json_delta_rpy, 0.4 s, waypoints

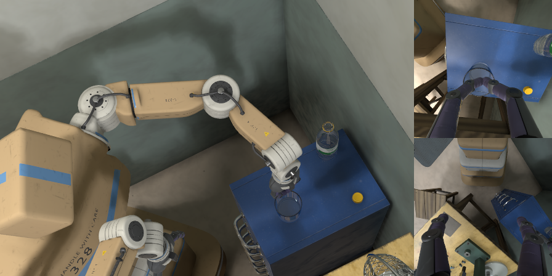R 284 12 338, 0 0 -100, 0 100 0, 126, tips 0 -74 146, 0 74 147. L 470 331 131, 0 0 -100, 57 82 0, 0, tips 0 6 146, 0 -5 146. Camera 685 -157 1810, -27 31 -91, 93 34 -15

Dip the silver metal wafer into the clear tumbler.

{"right": {"position": {"x": -0.1, "y": 0.6, "z": 0.0}, "rotation": {"roll": 0.1, "pitch": -0.1, "yaw": 0.0}}, "left": {"position": {"x": 13.0, "y": -20.8, "z": -41.8}, "rotation": {"roll": 0.0, "pitch": 0.1, "yaw": -4.5}, "thumb": {"thumb_x": 0.0, "thumb_y": -15.7, "thumb_z": -7.9}, "index": {"index_x": 0.0, "index_y": 23.0, "index_z": -12.7}}}
